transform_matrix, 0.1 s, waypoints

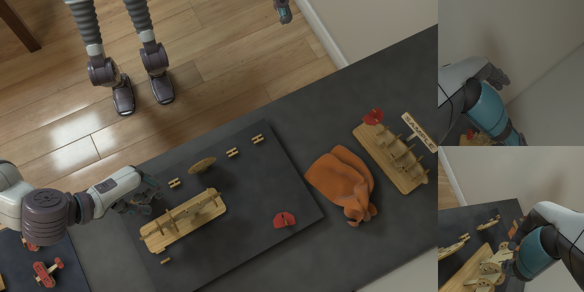R 762 8 993, 33 43 -84, -56 81 19, 10, tips 21 37 153, 23 79 155, 9 55 93. L 567 403 1357, 90 37 -23, 38 -93 0, 119, tips 21 13 152, 30 -130 154, 6 -130 154. Camera 965 111 1984, -28 8 -96, 29 96 0
right matrix: -0.757 -0.562 0.334 0.762 -0.408 0.805 0.430 0.008 -0.511 0.189 -0.839 0.993; gripper: 0.010; thumb: 0.021 0.037 0.153; index: 0.023 0.079 0.155; middle: 0.009 0.055 0.093
left matrix: 0.213 0.379 0.901 0.567 0.087 -0.925 0.369 0.403 0.973 0.000 -0.230 1.357; gripper: 0.119; thumb: 0.021 0.013 0.152; index: 0.030 -0.130 0.154; middle: 0.006 -0.130 0.154

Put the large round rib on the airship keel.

right matrix: -0.550 -0.820 0.158 0.747 -0.653 0.541 0.530 -0.013 -0.520 0.188 -0.833 0.994; gripper: 0.009; thumb: 0.021 0.036 0.153; middle: 0.009 0.054 0.092
left matrix: 0.213 0.378 0.901 0.566 0.087 -0.926 0.368 0.403 0.973 0.000 -0.230 1.358
